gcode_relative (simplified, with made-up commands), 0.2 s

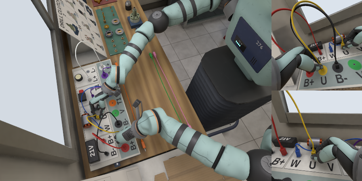R 752 16 48, 19 67 -72, 97 -25 2, 0, tips 13 33 104, 13 50 106, 6 38 53. L 679 124 74, 14 -35 -93, -93 -37 0, 0, tips 13 -31 105, 13 -49 106, 5 -37 62. Base. Camera 649 290 746, -11 -44 -89, -95 30 -3

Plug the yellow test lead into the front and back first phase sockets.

T1 M100 (thumb) 0.5 1.9 -2.1
T1 M100 (index) 0.5 -2.1 -2.5
T2 G91 G1 X0.0 Y0.0 Z0.0 A0.0 B0.0 C0.0 S0.3
T2 M100 (thumb) 0.5 -4.6 -2.6
T2 M100 (index) 0.4 3.2 -2.6
T2 M100 (middle) 0.0 0.0 -0.9
